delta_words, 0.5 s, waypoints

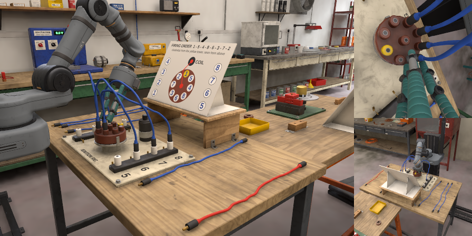R -272 321 1087, -32 82 -47, -43 -57 -70, 26. Base. Camera 446, 0 29 96, 100 1 0

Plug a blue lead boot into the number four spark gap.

R right 18 up 78 away 37 tipaway 6 ccw 3 tipright 2 open 10
